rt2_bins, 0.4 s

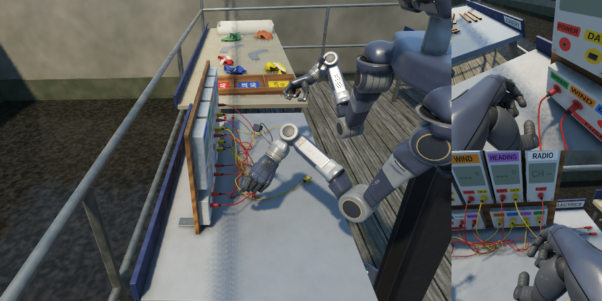R 301 -456 243, 23 57 -79, 94 -34 3, 15, tips 17 26 106, 17 68 108, 6 43 74, -10 40 66, -22 39 60. L 526 -4 126, 52 -13 -85, -32 -95 -4, 12, tips 17 -28 107, 17 -66 108, 6 -43 74, -10 -40 65, -22 -39 58. Base. Camera 534 859 809, 5 -85 -53, -100 -4 -3

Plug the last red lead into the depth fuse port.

0 128 128 128 128 128 128 216 128 128 128 128 128 128 128 128 128 128 128 128 128 128 128 109 105 134 127 127 72 223 128 128 128 128 128 128 128 128 128 128 128 128 128 128 128 128 128 128
